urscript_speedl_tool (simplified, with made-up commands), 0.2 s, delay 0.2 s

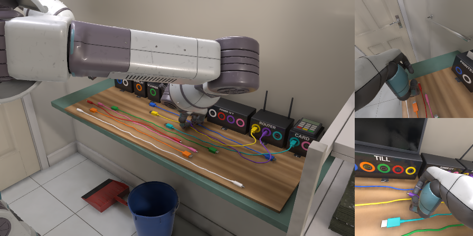R 56 720 1154, -12 96 24, 89 -1 46, 0, tips 23 42 131, 28 66 134, 9 55 81. L -407 580 1345, 15 96 24, 83 2 -56, 11, tips 24 -36 133, 26 -81 135, 8 -54 93. Base. Camera 730, 0 51 86, 100 0 0

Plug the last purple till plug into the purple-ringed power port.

right: speedl(in_tool([0.022, -0.017, -0.107, -0.11, 0.00, 0.46]), a=5)
right: rq_move(255)
right: set_thumb([-0.001, 0.000, 0.006])
right: set_index([0.000, 0.000, 0.000])
right: set_middle([0.000, 0.000, 0.000])
left: speedl(in_tool([0.000, 0.000, 0.000, 0.00, 0.00, 0.00]), a=5)
left: rq_move(231)
left: set_thumb([0.000, 0.000, 0.000])
left: set_index([0.000, 0.000, 0.000])
left: set_middle([0.000, 0.000, 0.000])
set_base([0.002, 0.001, 0.00])
